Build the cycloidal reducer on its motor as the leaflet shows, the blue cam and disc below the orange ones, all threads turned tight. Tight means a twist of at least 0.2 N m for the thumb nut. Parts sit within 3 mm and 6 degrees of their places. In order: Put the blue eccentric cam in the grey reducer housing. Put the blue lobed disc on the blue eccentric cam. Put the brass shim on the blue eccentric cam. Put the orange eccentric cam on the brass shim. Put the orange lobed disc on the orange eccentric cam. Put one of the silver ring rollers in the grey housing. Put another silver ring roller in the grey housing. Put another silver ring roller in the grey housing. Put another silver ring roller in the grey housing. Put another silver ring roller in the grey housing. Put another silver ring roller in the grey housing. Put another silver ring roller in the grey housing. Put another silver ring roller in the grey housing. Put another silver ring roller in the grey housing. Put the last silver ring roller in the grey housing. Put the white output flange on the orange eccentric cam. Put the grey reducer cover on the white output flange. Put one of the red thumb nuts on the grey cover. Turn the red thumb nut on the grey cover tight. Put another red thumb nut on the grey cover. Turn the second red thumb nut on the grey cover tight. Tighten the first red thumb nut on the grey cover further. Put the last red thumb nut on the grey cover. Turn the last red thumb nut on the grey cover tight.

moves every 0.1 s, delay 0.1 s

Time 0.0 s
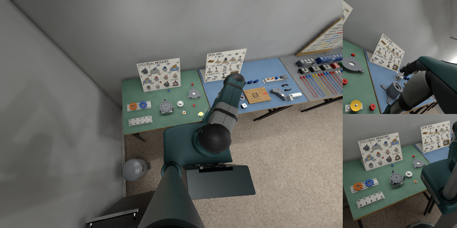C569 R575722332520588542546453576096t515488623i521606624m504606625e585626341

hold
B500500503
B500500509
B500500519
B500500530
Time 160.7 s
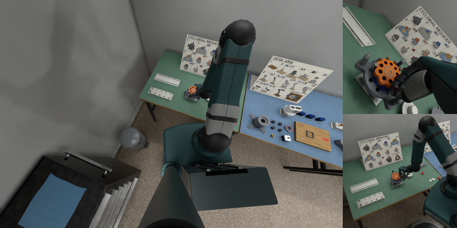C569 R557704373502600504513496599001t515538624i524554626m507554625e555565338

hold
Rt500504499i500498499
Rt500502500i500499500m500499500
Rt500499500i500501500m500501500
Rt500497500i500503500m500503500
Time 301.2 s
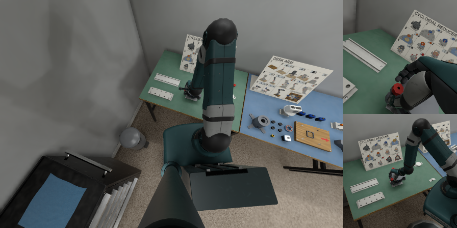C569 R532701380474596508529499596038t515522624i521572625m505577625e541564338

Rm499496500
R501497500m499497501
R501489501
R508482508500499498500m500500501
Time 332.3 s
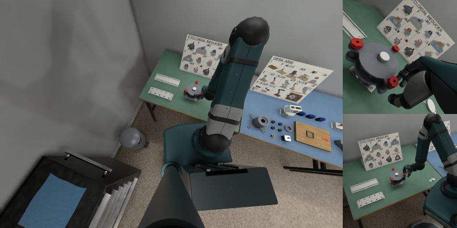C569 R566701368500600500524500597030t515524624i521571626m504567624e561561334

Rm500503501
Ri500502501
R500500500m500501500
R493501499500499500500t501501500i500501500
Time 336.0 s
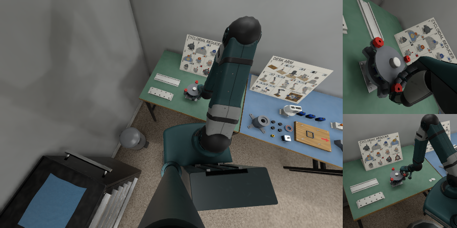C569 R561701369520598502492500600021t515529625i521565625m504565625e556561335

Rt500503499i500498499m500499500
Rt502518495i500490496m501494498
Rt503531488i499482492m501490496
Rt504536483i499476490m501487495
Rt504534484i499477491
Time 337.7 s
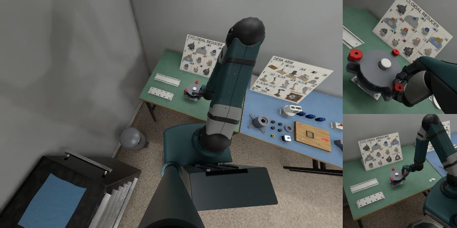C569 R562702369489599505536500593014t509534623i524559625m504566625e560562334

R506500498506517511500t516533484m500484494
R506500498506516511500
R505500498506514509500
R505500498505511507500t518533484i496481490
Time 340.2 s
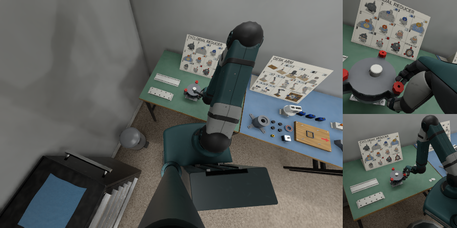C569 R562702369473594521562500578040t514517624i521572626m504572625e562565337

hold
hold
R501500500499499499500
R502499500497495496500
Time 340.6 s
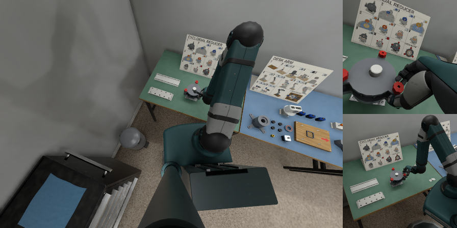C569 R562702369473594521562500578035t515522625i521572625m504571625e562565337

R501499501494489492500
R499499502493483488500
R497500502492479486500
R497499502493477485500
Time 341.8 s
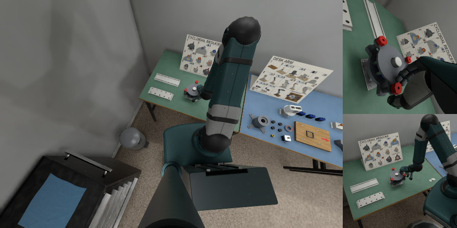C569 R562701368527596505482500598035t515522625i521572625m504571625e556561335

R497502498504485487500i500500501
R498502498502490491500
R499502499501495496500
hold
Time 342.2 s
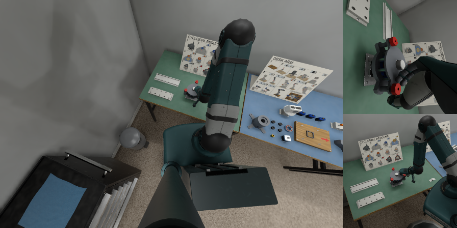C569 R561701368541590517463500593035t515522625i521571626m504571625e554564337

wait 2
Rt500506500i500494500m500495500
hold
Rt500506500i501493500m500495500
Rt500506499i501492499m500495500
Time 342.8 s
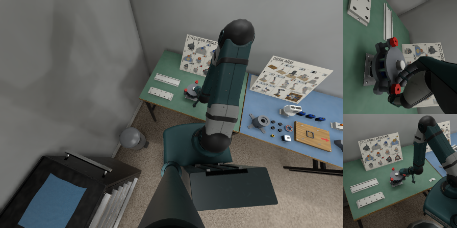C569 R561701369541590517462499593028t515526625i520569626m504568625e554564337

Rt500505499i501492499m500495500
Rt500500499i500492500m500499500
Rt500507498i500494498m500497498
Rt502521493i499487495m500493497
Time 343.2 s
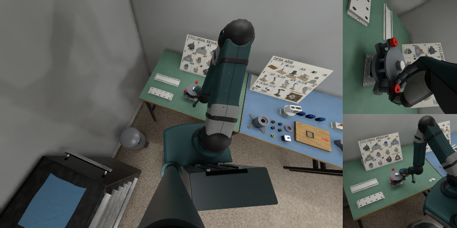C569 R561701369541590518462499593021t515527624i521563627m504565626e554564337

Rt504534486i499479490m500489495
Rt505536484i499477490m500488495
Rm501487495
hold
R502502499499502501500
R502502500498504503500
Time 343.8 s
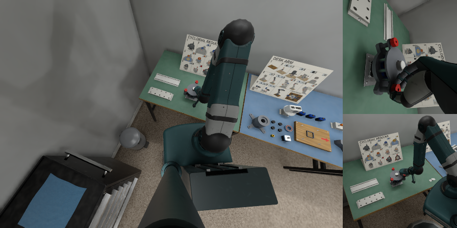C569 R561701369541590517462499592017t515531624i521561625m504564625e554564337

R502502500497507506500
R503502501497511509500
R503501501496514512500
R504501501496516513500
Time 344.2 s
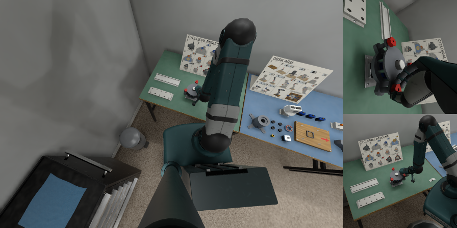C569 R561701369535593512470499595017t514531624i522560625m504564625e555563336

R504502501497517513500
R504502501498517513500
R505502500499518513500
R505502500499518513500t509534484i498481491m500486494
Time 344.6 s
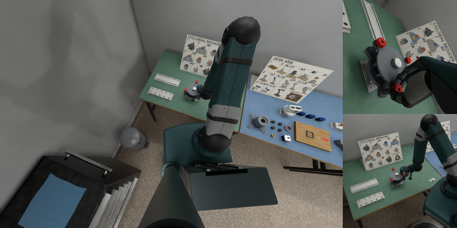C569 R561701369520598502491500600016t512531624i522559625m504564625e556561335

R506502500500518512500
R506502499501517511500
R506502499501515510500
R505502499501512508500
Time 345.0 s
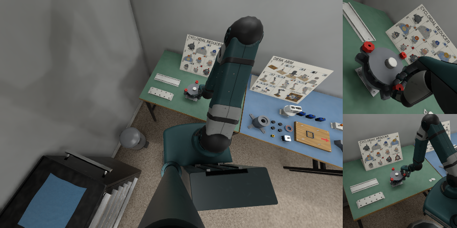C569 R561701369504600500514499599012t515534623i523557624m503565625e558561334

R505501499500508505500t507530486i497483493m501484494
hold
hold
hold
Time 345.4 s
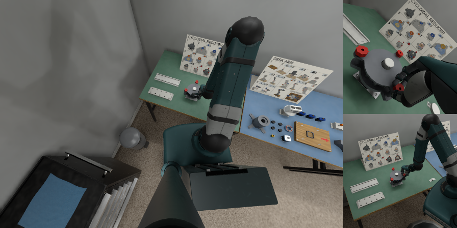C569 R561701369497600501524500597012t514534623i524556624m504566625e559561334

R501500500500500500500
hold
Rt509531485m501483493
hold
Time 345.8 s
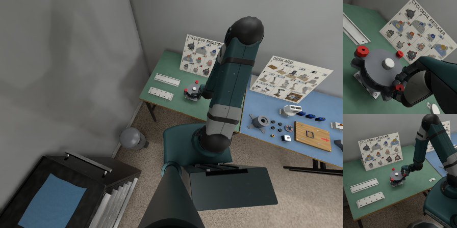C569 R561701369498600501522500597011t514534623i523555624m503566625e558561334

R500500500500500500500
hold
hold
R501500500
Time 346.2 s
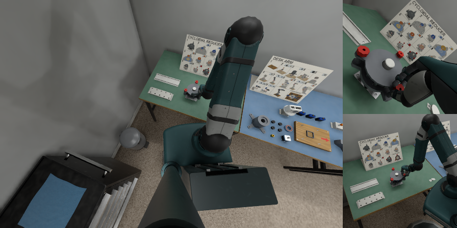C569 R560701369498600501522499598011t515534623i523554623m503566625e558561334

Rt506522491i498491495m501487495
Rt502507498i499498499m500496499
Rt500499500i500501500m500501500
Rt500497500i500503500m500503500
Rt501495500i501506500m500505500
Rt501490500i500515501m501509500
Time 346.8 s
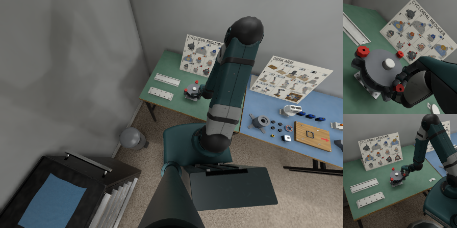C569 R560701369498600501522500598016t514531623i523556624m503568625e558561334

Rt501491501i499518501m501507500
Rt500495501i497514501m501501500
Ri498504501m500497500
Ri499498500
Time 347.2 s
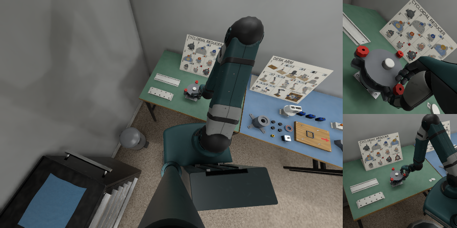C569 R560701369498600501522500597037t515522624i522574625m504574625e558561334

Ri500497500
Ri500498500
hold
R501500500t500504500i500496500m500496500
R504501499500503501500i500496500
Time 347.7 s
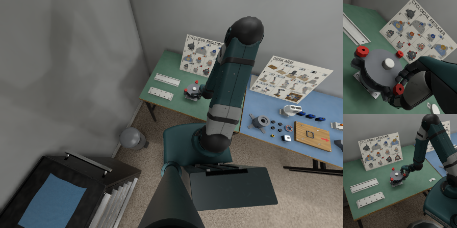C569 R560701369498600501522500597034t515523624i521571625m504572625e558561334

R508502499500505502500t500504500i500496500m500495500
R508502499500505502500t500504500i500496500m500496500
R505501499500504502500i500496500m500496500
Rt500504500i500501500m500495500
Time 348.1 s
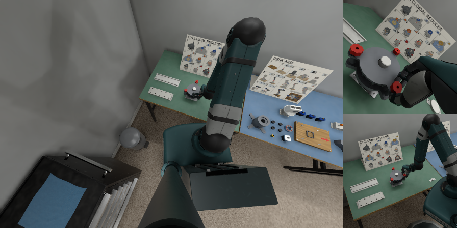C569 R563702369496600501528500596024t515528624i521567625m504566625e559562334

Rt500504500m500495500
Rt500499500m500495500
Rm500495500
Rt501508498i499495499m500498499
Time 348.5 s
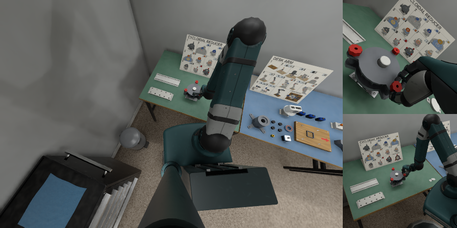C569 R563702369495600501529500596021t515528624i521568625m504561626e560562334

Rt502522493i499487496m501495497
Rt502522493i499487496m501495497
Rt502523492i500485496m500493497
R501500501500503502500t502524491i500484495m500492496
R501500500501505504500t502525490i499483494
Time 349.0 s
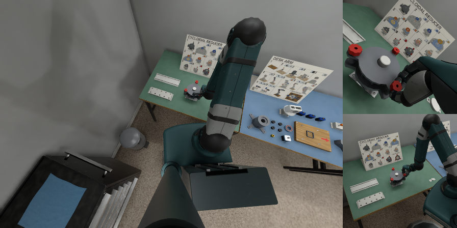C569 R563702369495600501529500596016t516532624i521566625m504560625e560562334

R501500500502509506500t502529488i499481493m501492496
R502500500503512508500t503531487i499480493
R502500500504514509500i499480493
R502500499505515510500t505532486m500491497
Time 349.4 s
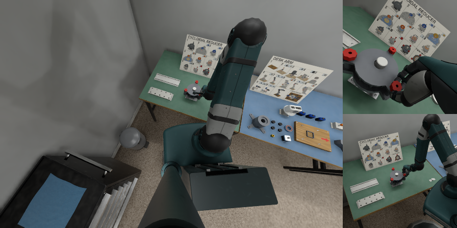C569 R563702369487599505540501591015t514532624i522565625m504559624e561562335

R502500499506515510500t506534484i498479492m500490496
R502500499506515510500
R502500498507514510500
R502501498507513509500t510535484
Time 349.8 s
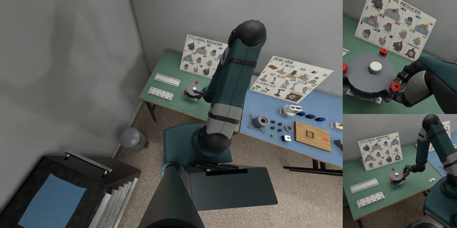C569 R563702369476596516558501581014t511532624i522563625m504559624e562564336

R502501499505510507500
R501500499503506505500
R501500500502503502500
Rt513534484
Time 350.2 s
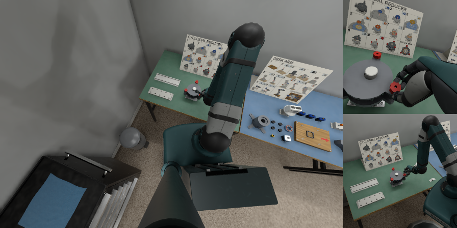C569 R563702368470592527569502572014t510533623i523563625m504560625e563566337

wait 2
Rt510525491i498486495m501492497
Rt503507498i499496499m500497499
Rt500499500i500501500m500501500
Rt500497500i500503500m500504500
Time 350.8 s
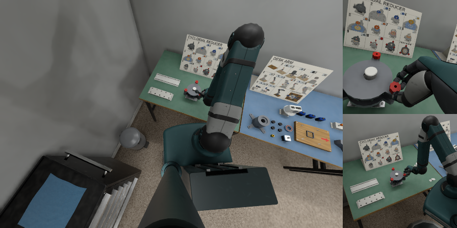C569 R564702368470591528569501572016t510532624i523564625m504560625e563567337

Rt500494500i500505500m500506500
Rt503490500i499510500m500510500
Rt505491500i499506500
Rt504496500i499502500
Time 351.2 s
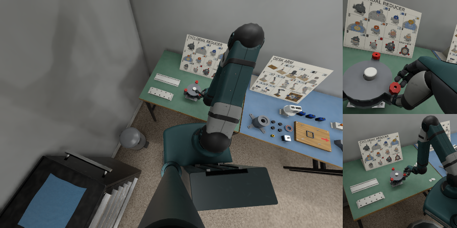C569 R564702368470591528570501572032t511524624i523572625m504568625e563567337

Ri499499500
hold
Rt501501501m500500501
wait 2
R499500500498497498500
R499500501495492495500
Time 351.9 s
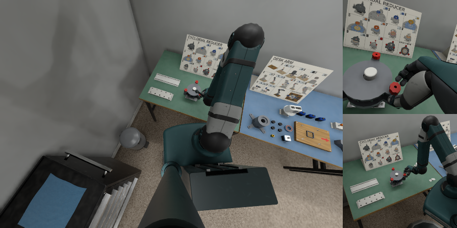C569 R564702368470591528570501572035t515522625i521572625m504572626e563567337

R499500502492485490500
R498500503490480486500
R497499503491477484500
R497499502492477485500
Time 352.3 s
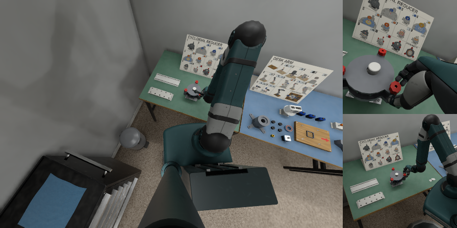C569 R563702369478597514555501583035t515522625i521572625m504571626e562564335

R498500501494481488500
R498500501497487491500
R499500500499493496500
hold
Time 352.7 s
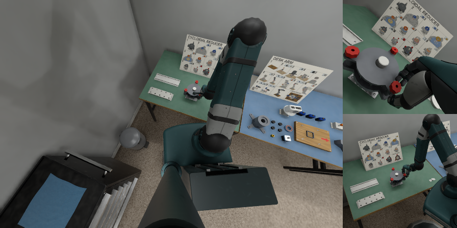C569 R563702369494600502531500595035t515522625i521572625m504571626e560562334

hold
R499500500500500500500t500506500i500496500m500494500
R498500500500499500500
R497500500500498499500t500506500i500496500m500494500
